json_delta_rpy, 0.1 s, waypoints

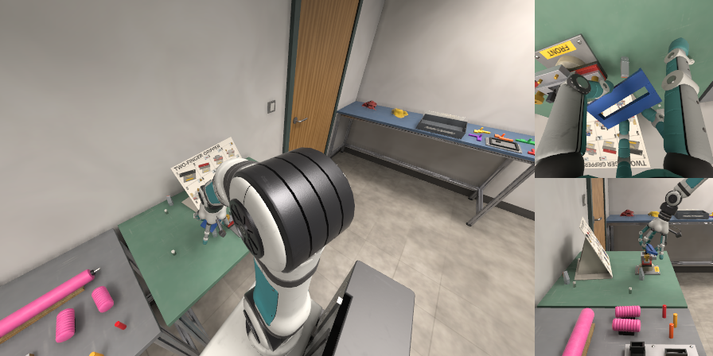R 465 -132 167, 42 -13 -90, 89 25 38, 59, tips 0 -38 146, 95 -31 143, 22 31 146, -22 31 146, -89 -29 145. Base. Camera -8 118 771, 47 -63 -63, -80 -60 0

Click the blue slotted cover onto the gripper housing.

{"arm": {"position": {"x": -2.0, "y": -74.2, "z": -3.6}, "rotation": {"roll": 2.8, "pitch": 9.1, "yaw": -9.2}, "grip": 0.29, "thumb": {"thumb_x": 0.0, "thumb_y": 16.1, "thumb_z": -6.0}, "index": {"index_x": 5.9, "index_y": -2.0, "index_z": -3.7}, "middle": {"middle_x": -5.0, "middle_y": -13.0, "middle_z": -4.0}, "ring": {"ring_x": 5.0, "ring_y": -14.0, "ring_z": -5.0}, "little": {"little_x": -0.6, "little_y": 0.1, "little_z": -0.8}}, "base": {"forward": -0.5, "left": 0.1, "turn_left": 0.0}}
